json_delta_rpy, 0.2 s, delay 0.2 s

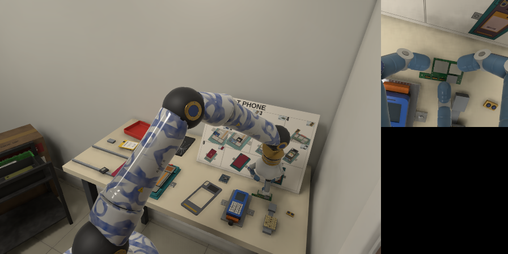R 522 -343 857, 25 -1 -97, -41 -90 -10, 36, tips 0 -27 134, 22 13 133, -22 13 133. Base. Camera -183 -260 1479, 83 24 -51, 29 -96 2

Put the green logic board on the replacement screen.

{"arm": {"position": {"x": -6.4, "y": -6.8, "z": 0.3}, "rotation": {"roll": -3.4, "pitch": 4.6, "yaw": 18.3}, "grip": 0.34, "thumb": {"thumb_x": 0.0, "thumb_y": 0.8, "thumb_z": -1.1}}}
